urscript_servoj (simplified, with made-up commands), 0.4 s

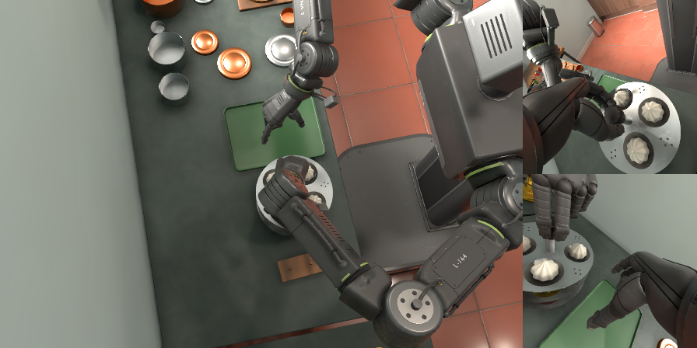R joints 109 50 -113 136 55 -54 90, 426 -73 152, -6 25 -97, 97 24 0, 56, tips 12 -7 104, 12 86 105, 6 36 62, -9 34 55, -18 33 50. L joints 112 36 -110 105 132 -63 -61, 427 59 185, 5 12 -99, 46 88 13, 30, tips 13 -19 105, 20 -62 106, 5 -61 105, -9 -36 47, -18 -35 42. Torso joints 671. Base. Camera 561 362 1402, -5 -27 -96, -98 20 0
right: servoj([1.8953, 0.8785, -1.9677, 2.3723, 0.9648, -0.9454, 1.5794])
right: rq_move(79)
right: set_thumb([0.012, -0.007, 0.104])
right: set_index([0.012, 0.086, 0.105])
right: set_middle([0.006, 0.036, 0.062])
right: set_ring([-0.009, 0.034, 0.055])
right: set_little([-0.018, 0.033, 0.050])
left: servoj([1.9483, 0.6197, -1.9171, 1.8262, 2.2989, -1.1018, -1.0710])
left: rq_move(159)
left: set_thumb([0.013, -0.019, 0.105])
left: set_index([0.020, -0.062, 0.106])
left: set_middle([0.005, -0.061, 0.105])
left: set_ring([-0.009, -0.036, 0.047])
left: set_little([-0.018, -0.035, 0.042])
set_torso([0.671])
set_base([0.000, 0.000, 0.0000])

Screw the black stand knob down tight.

right: servoj([1.8957, 0.8789, -1.9678, 2.3719, 0.9655, -0.9453, 1.5785])
right: rq_move(78)
right: set_thumb([0.012, -0.008, 0.104])
right: set_ring([-0.009, 0.034, 0.054])
right: set_little([-0.017, 0.032, 0.050])
left: servoj([2.3314, 0.5968, -2.3029, 2.1437, 1.8370, -0.5627, 0.2959])
left: rq_move(131)
left: set_thumb([0.013, -0.013, 0.105])
left: set_index([0.020, -0.065, 0.105])
left: set_middle([0.005, -0.066, 0.105])
left: set_ring([-0.009, -0.034, 0.051])
left: set_little([-0.018, -0.034, 0.048])
set_base([0.000, 0.000, 0.0002])
